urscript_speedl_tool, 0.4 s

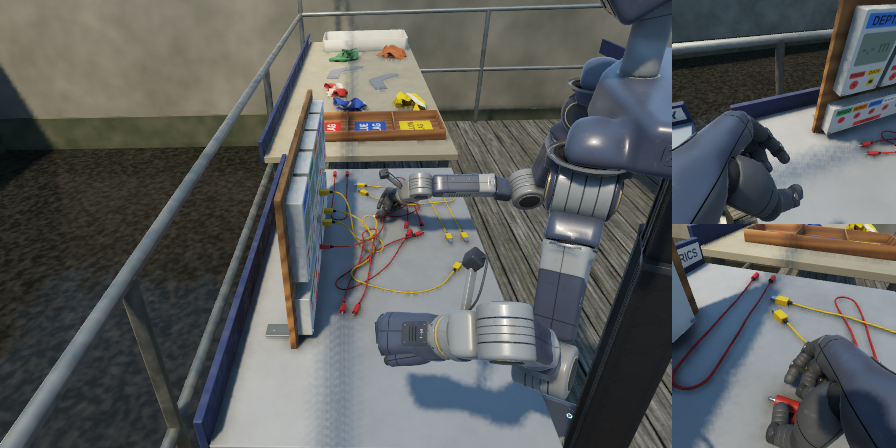R 109 788 1337, -54 84 9, 11 -4 99, 11, tips 17 28 106, 17 66 108, 6 43 74, -10 40 66, -21 39 59. L 87 565 564, 5 79 61, 99 3 -11, 15, tips 15 -26 124, 15 -68 126, 7 -43 74, -10 -40 66, -22 -39 59. Base. Camera 809, -2 53 85, 100 3 0

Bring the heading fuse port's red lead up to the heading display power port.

speedl(in_tool([-0.026, -0.001, 0.044, 0.00, 0.00, 0.00]), a=5) # right
rq_move(224) # right
set_thumb([0.000, 0.000, 0.000]) # right
set_index([0.000, 0.000, 0.000]) # right
set_middle([0.000, 0.000, 0.000]) # right
set_ring([0.000, 0.000, 0.000]) # right
set_little([0.000, 0.000, 0.000]) # right
speedl(in_tool([0.000, 0.001, -0.001, 0.00, 0.00, 0.00]), a=5) # left
rq_move(216) # left
set_thumb([0.000, 0.000, 0.000]) # left
set_index([0.000, 0.000, 0.000]) # left
set_middle([0.000, 0.000, 0.000]) # left
set_ring([0.000, 0.000, 0.000]) # left
set_little([0.000, 0.000, 0.000]) # left
set_base([0.000, 0.000, 0.000])
